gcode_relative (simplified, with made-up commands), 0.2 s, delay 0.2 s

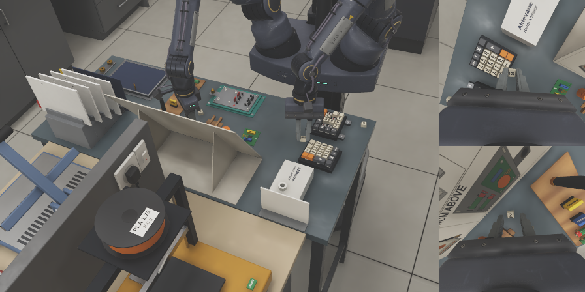R 485 -306 36, 0 0 -100, -68 -74 0, 36. L 482 83 76, 24 7 -97, 29 -96 0, 17. Camera 1436 345 1106, -59 -35 -73, -40 91 -11

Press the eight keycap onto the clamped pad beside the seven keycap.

T1 G91 G1 X0.0 Y-0.1 Z0.0
T2 G91 G1 X-34.4 Y16.0 Z-0.8 A-0.1 B-0.2 C20.3 S10.6
